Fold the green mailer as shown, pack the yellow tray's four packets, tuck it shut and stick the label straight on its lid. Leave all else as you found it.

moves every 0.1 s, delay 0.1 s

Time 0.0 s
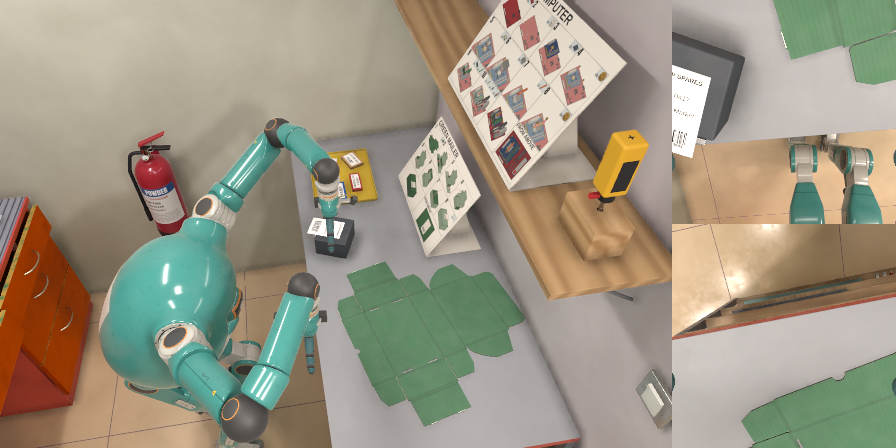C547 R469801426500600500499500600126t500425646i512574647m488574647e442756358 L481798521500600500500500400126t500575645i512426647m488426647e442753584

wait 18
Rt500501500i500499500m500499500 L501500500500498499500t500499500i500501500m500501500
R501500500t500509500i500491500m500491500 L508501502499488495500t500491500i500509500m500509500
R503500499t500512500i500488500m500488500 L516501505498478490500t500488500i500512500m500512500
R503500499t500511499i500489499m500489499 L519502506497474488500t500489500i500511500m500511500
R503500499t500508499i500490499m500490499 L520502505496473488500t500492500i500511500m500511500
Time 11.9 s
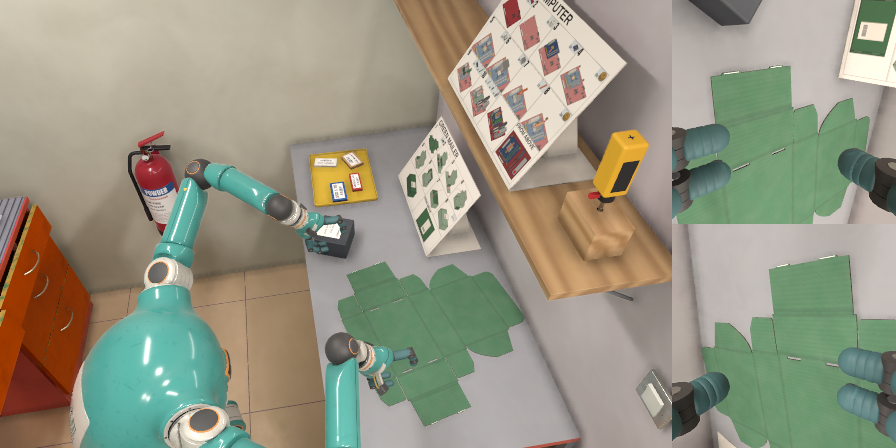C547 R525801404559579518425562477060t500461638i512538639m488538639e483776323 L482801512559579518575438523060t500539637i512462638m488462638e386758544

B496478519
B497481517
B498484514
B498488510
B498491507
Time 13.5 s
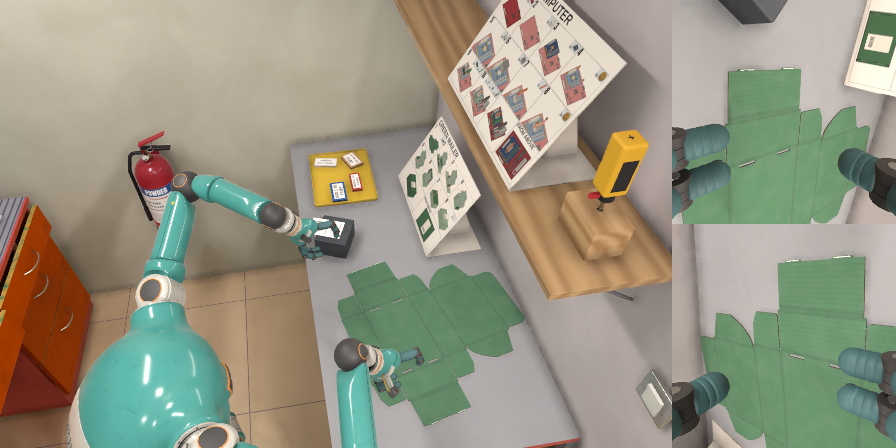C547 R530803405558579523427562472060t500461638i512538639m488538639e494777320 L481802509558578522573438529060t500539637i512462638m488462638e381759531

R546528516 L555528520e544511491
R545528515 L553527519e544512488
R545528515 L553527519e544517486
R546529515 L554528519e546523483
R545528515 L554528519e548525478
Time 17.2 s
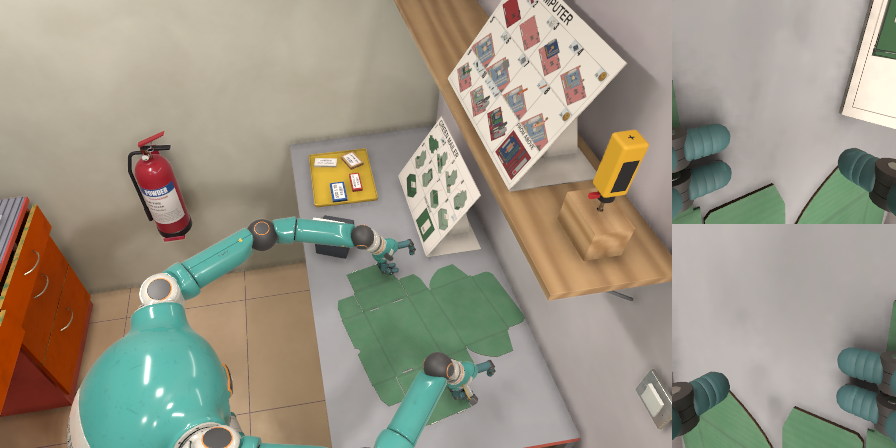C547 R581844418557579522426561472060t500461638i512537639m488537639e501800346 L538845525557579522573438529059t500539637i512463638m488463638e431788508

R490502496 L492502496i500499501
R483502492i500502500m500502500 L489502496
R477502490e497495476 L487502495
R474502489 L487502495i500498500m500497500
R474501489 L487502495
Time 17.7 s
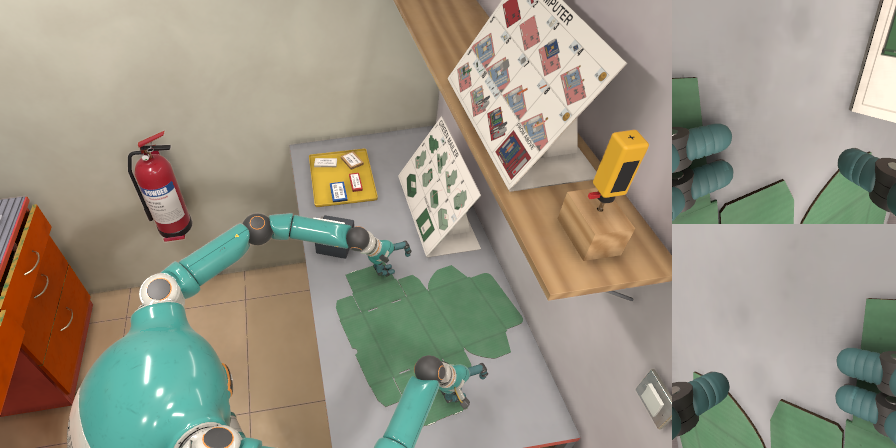C547 R574844415558579522427562472059t500460638i512537638m488537638e501799339 L534845523558579522573438529059t500539637i512463639m488463639e427785512

R474502489 L487503495i500497500
R474501489i500503500m500503500 L487503495m500496500
R474501489 L487503495
R475501489 L487503495
R474501489 L487503495i500496500
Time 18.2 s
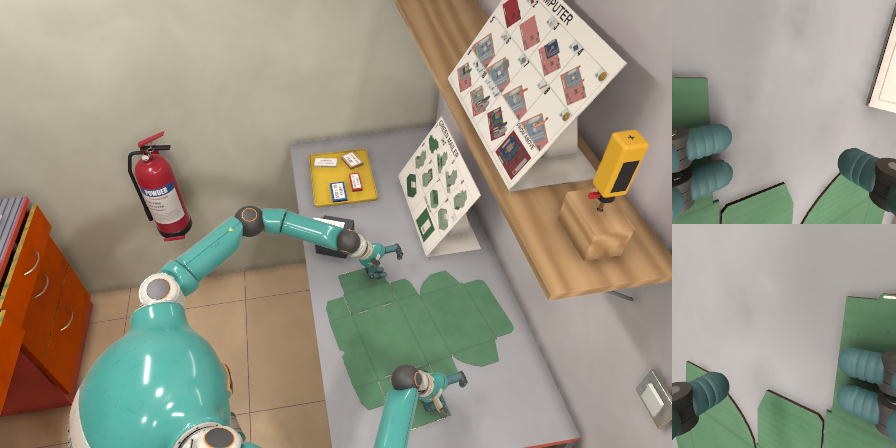C547 R561844410558579522427562471060t500460638i512538638m488538638e498797328 L528845521558579522573438529059t500539637i512463639m488463638e421782518

R474501489500500500500i500502501m500502501 L487503496m500496501
R475501490 L487503496
R475501490 L486503495i500496501m500495501
R475501489 L486503495
R474501489e494492486 L487503495i500496501
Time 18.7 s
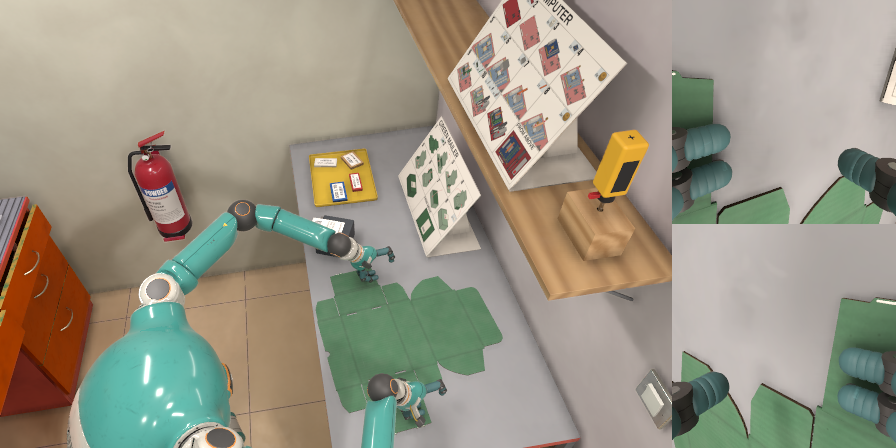C547 R545844404558579522427562472061t500460638i512538639m488538639e495796319 L520845518558579522573438529059t500539637i512463638m488463639e416779521

R474501489 L487504496
R476501490 L488504496
R486501494 L491504498
R496501498
Lm500495500
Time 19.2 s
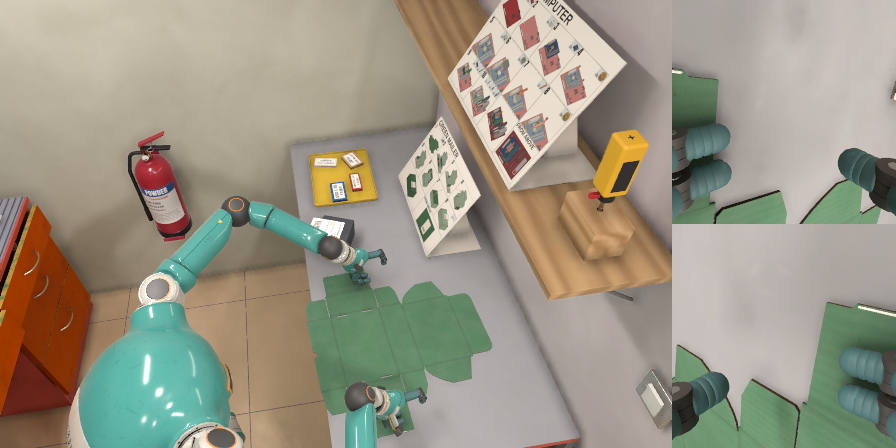C547 R532844399558579522427562472061t500460638i512538639m488538639e492793313 L514845516558578522573438529060t500539637i512462639m488463639e412778524

Li500495500
R501500500 L500502501
R502494501 L501496501
R503484501 L502487501m500495501e500491499
R503470501i500500499m500500499e500496500 L502471501i500499500m500499500e497483498
R501463501i500499500m500499500e500483501 L501462501i500503500m500503500
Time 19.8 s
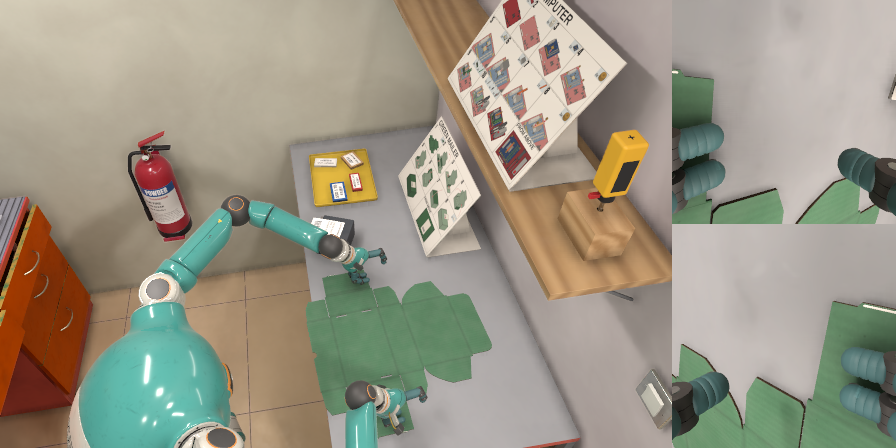C547 R533841399557579522427561471062t500460638i512540639m488540639e492791313 L515843516557579522573438529064t500539637i512458639m488458639e412776524

R500475500 L500474500
R500490500i500499500m500499500 Li500503500m500503500
hold
hold
R510509503500505500500 L503508499500505500500
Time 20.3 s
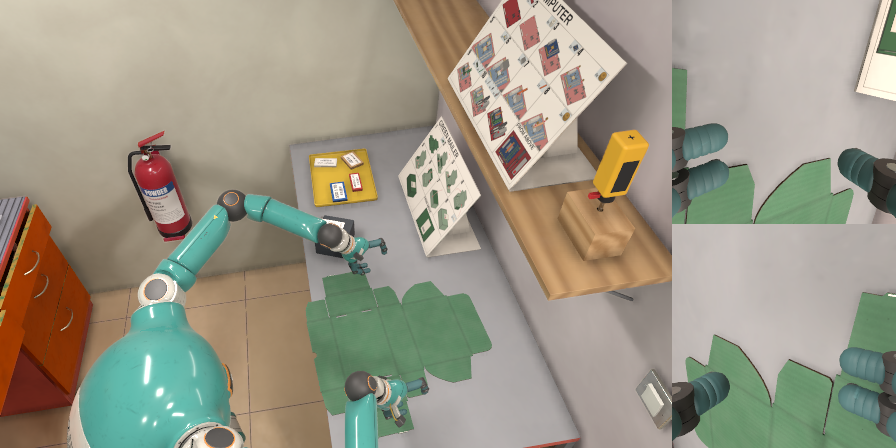C547 R533831399557579522427562471061t500461638i512538639m488538639e491786313 L515832516557579522573438529061t500539637i512461639m488461639e410771524

R520519505500510500500 L507517498500510500500
R522525506500511500500 L508523498500511500500
R518525504500509500500 L507522499500509500500
R509522502500505500500 L504520499500505500500
R502518501 L501518500500502500500
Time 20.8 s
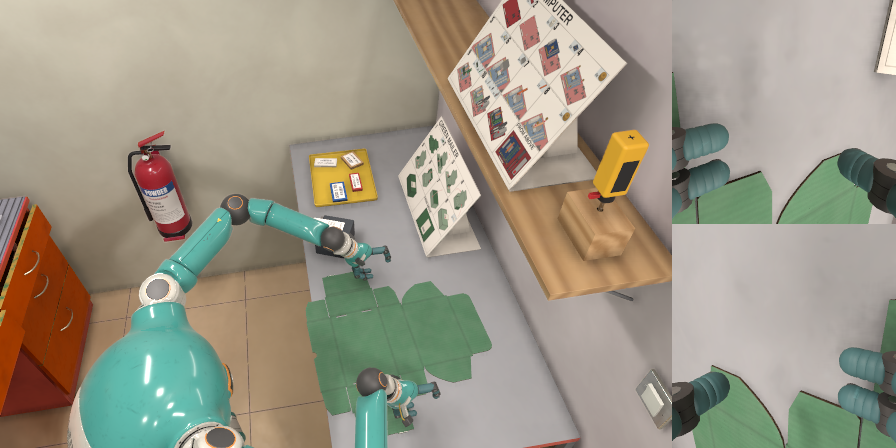C547 R542840401560579514423561482061t500461638i512538639m488538639e495793320 L518840515560579514577438518060t500539637i512462639m488462639e412777524

R500510500 L500511500
R500503500 L500504500
hold
hold
R496502499 L496503499
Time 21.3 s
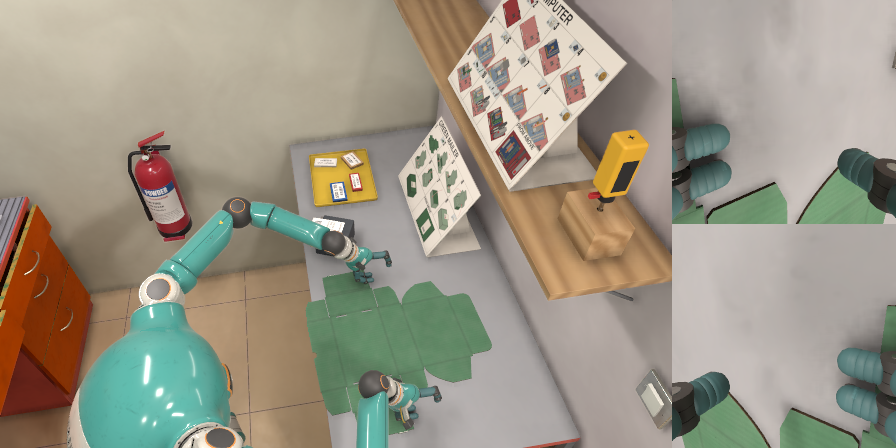C547 R542844401560579513423561483059t500461638i512537638m488537639e495796321 L518845515560579513577439516059t500539637i512462639m488463639e413779524

R491501498 L493503498
R487501497i500502500m500502500 L493503498m500498500
R485501497 L495503500i500498500
R484501496i500503500m500503500 L496503500i500497500m500497500
R485501496 L497503500m500496500
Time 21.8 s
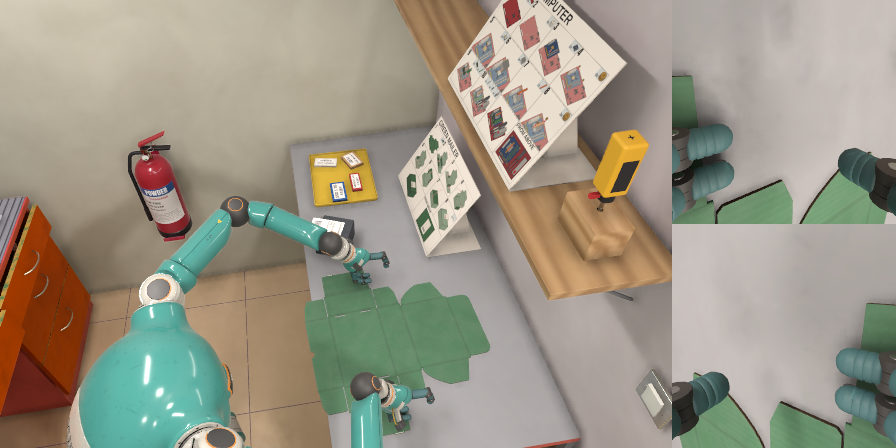C547 R537844400560579513423561483059t500460637i512537638m488537638e495796319 L516845514560579513577439516058t500539637i512464638m488464639e411779525

R490501497
R496501499500500500500i500503501m500503501 Li500496500
Lm500496500
Ri500503501 Lm500495500
R499501500 L499502501i500496501
R501495500 L500496501m500495501
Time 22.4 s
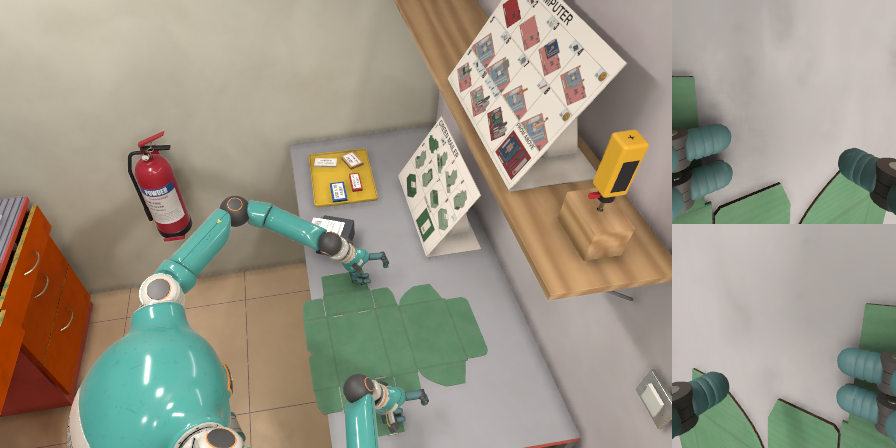C547 R533844399560579513423562484060t500460638i512537639m488537639e494795318 L515845514560579513577439516059t500539637i512463638m488463638e410779525

R502485501i500503500m500503500 L501487501e500491499
R502470501i500501500m500501500e500494500 L502470501i500499500m500499501e497484499
R501461500i500499500m500499500e500480500 L501461501i500501500m500502500e495482499
R500475499 L500474500i500502499m500503499
R500491500
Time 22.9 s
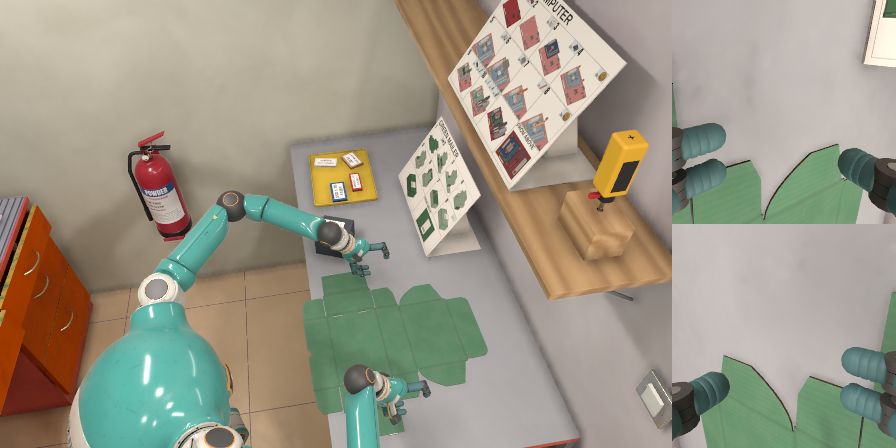C547 R534831400560579513423562484062t500461638i512539639m488539639e494791318 L516832514560579513577438516062t500539637i512460639m488460639e409773525

L500499500
R500500500
hold
B492496501
B481489502
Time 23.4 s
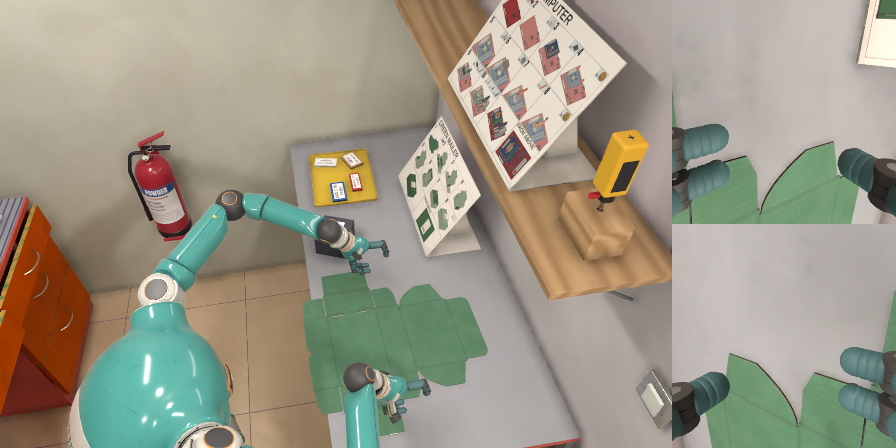C547 R534831399560579513423561483061t500461638i512539639m488539639e494789318 L516832514560579513577439516060t500539637i512462638m488462638e409772525

B475485503
B478486503
B488493501
hold
hold
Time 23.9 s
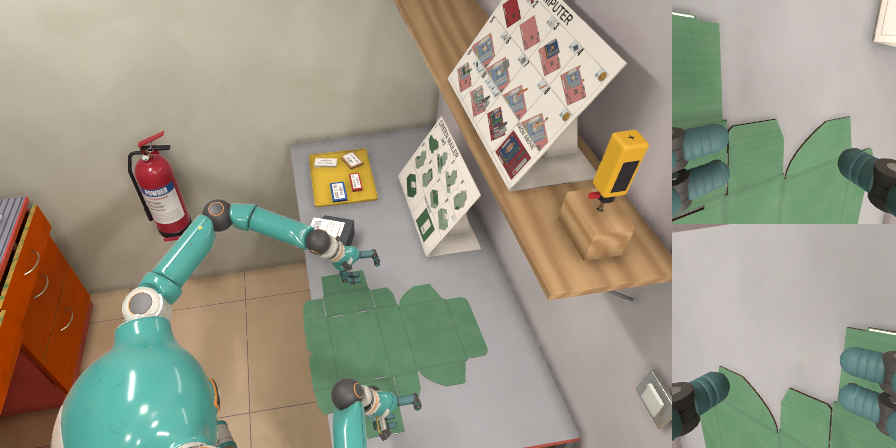C547 R527830390560579513423562483061t500461638i512539639m488539639e489789309 L508831505560579514577438517060t500539637i512462638m488462638e402772515

hold
hold
L500499499
hold
hold
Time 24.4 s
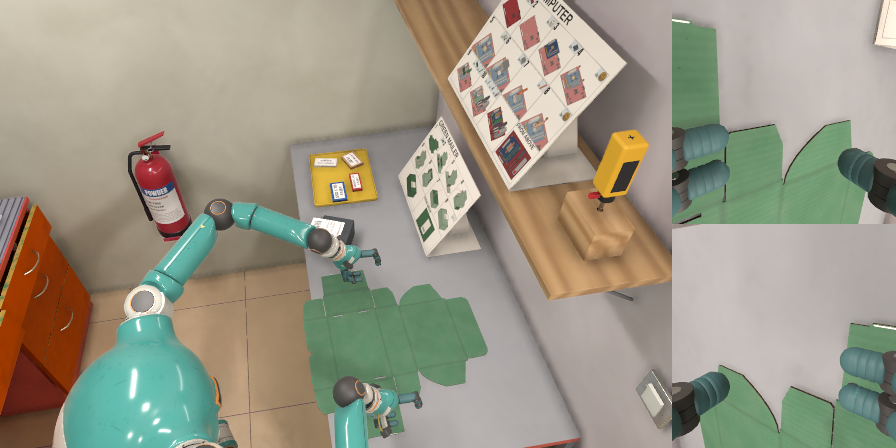C547 R528831391560579513423562483061t500461638i512539639m488539639e489789309 L509832506560579513577438517060t500539637i512462638m488462638e402772516

R500500500
hold
R502500501500499500500t500502497i500495494m500495494 L498501497t500498498i500505494m500505494
R510503509498491502500t500510493i500491494m500491494 L485503481t500490492i500505493m500506493
R518506516497483504500t500507498i500497500m500497500 L471506464500501501500i500505494m500505494
R522506520497479505500t500499500i500499496m500499496 L465507456500501502500t500499496i500505497m500504497
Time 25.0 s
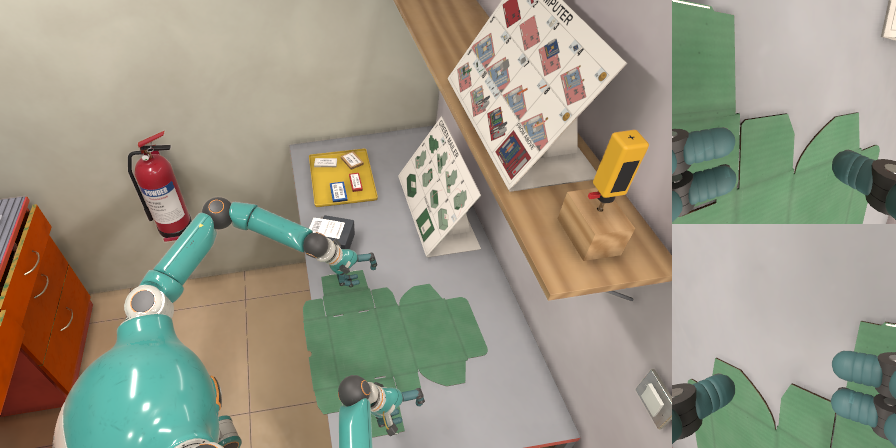C547 R531832394557580517424559475049t500467633i512532634m488532634e489789310 L504833500560579513577439517049t500533632i512467633m488467633e401772516

R523506520497478504500t500498498i500498496m500498496 L465507454499501502500t500502499i500505499m500504499e492493502
R523506520497478503500t500500496 L466507455499501502500t500502500e495494501
R523507520498479503500t500502496i500497498m500497498 L465508455499501502500t500499500e499498500
R523507520499479502500t500503498i500497499m500497499 L465508455499501502500t500497500e503498498
R523507520499478501500t500503500i500498500m500498500 L465508456499501502500t500501501e507499496
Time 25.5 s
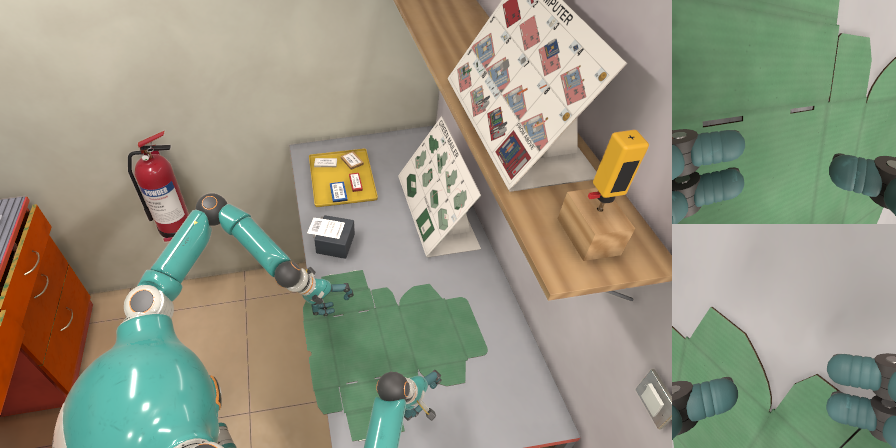C547 R544835405540585533436552443045t500467630i512530631m488530631e492791316 L484837476558581512579441516043t500532630i512472631m488471631e396769518

R523507520500477501500t500503500 L465507455500501502500t500498500e512499494
R523507520501478501500 L466507455500501502500e518500491
R523507520501478500500 L465508455499502502500e522501487
R522506519502479499500 L468507458499501502500e525501485
R513505511502488499500 L480505475t500499500
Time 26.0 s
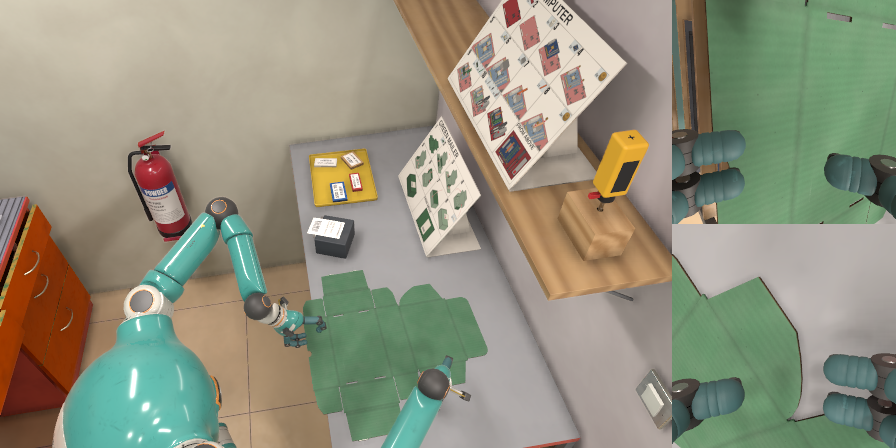C547 R555838416523586546461551424041t500470629i512528631m488528631e495796331 L466840454556582510581443514041t500530630i512472631m488471631e404769514

R504503502500496499500 L494502492
R501499499
hold
hold
L500500500
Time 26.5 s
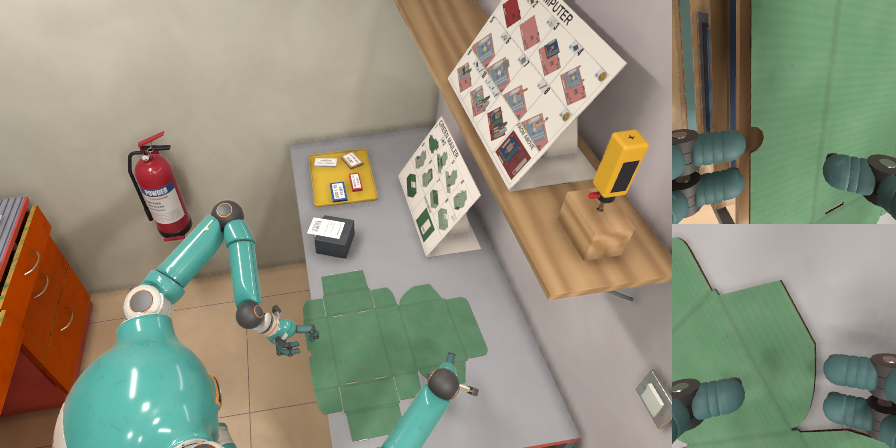C547 R558839419518585549471553420041t500471629i512528631m488528631e496797337 L460841448555583510582444514040t500529630i512472631m488471631e409769511

R501504502 L500508501
R501512506 L500523502
R501517508 L503532503500501500500
R502516507 L506533503e506523500
R501513503 L514525504e506514498
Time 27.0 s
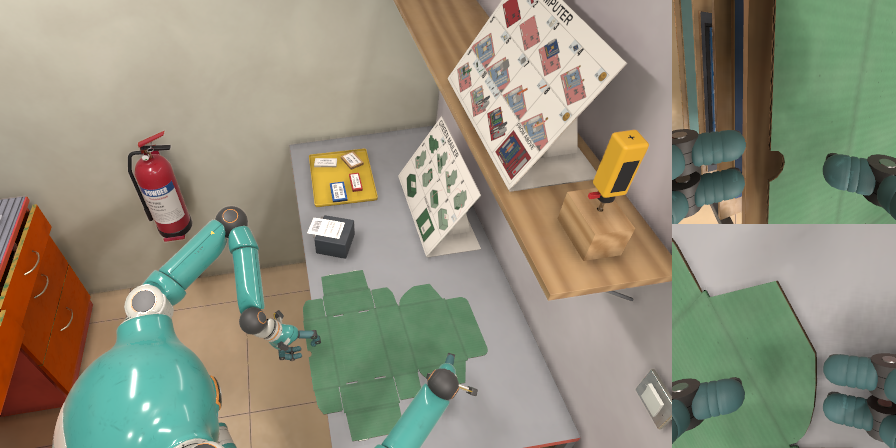C547 R559844421518585549471553420041t500471629i512528631m488528631e496799339 L461851449555583509582444514040t500529630i512472631m488472631e410776511

R500511501 L525511506e506504496
R500509500 L524502505
L513501503
hold
hold
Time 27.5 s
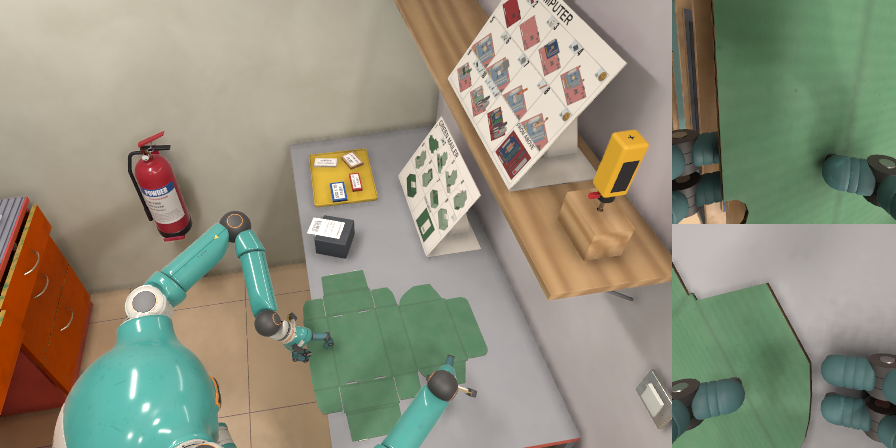C547 R559847421519585549471552420039t500471629i512527630m488527630e496802340 L470856450556583509582444514040t500529629i512472631m488472631e413779510

Lt500501501
R500504501 L501498500
R500499501i500502501m500502501 L501492500
R500497501 L501487500
L501484500
L502481500
